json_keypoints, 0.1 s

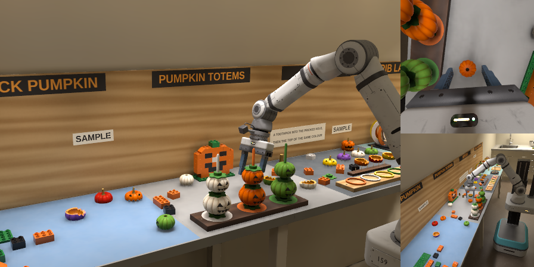R 244 -521 872, 30 7 -95, 23 -97 0, 69. Base. Camera 1152 578 1334, -52 -82 -22, -84 54 1
{"arm": {"points": [207.7, -529.7, 986.0, 234.0, -478.2, 871.9, 254.3, -564.6, 872.1]}, "base": [0.0, 0.0, 0.000]}

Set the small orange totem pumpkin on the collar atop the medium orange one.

{"arm": {"points": [207.8, -529.6, 977.9, 234.0, -478.2, 863.7, 254.2, -564.7, 863.9]}}
